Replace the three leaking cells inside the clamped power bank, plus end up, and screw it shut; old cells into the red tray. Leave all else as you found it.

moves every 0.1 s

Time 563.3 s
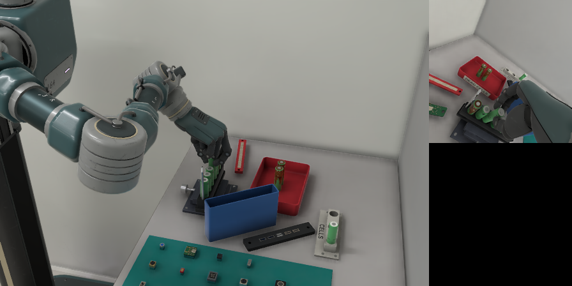C532 R500665490507600503597494475010t514534623i524559625m506559623r490542556l478542551e464610413

R499517502
hold
hold
R499511503
R499506503
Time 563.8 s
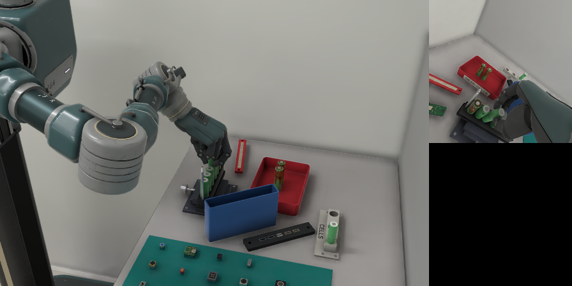C532 R500665490506600503597495475010t514534623i524559625m506558623r490542556l478542551e464610413

R499503503499500501500
R499501503498500501500
R499500502498500501500
R499500501498500501500
R498500501497500500500
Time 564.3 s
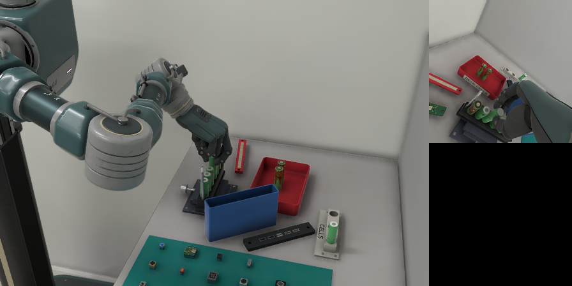C532 R501665490505600500597495475011t515534624i524560625m507559624r490542556l478542551e465609414

R498499502497500500500
R499499502497500500500
R500498501497500500500t500508498
Ri499495498
hold
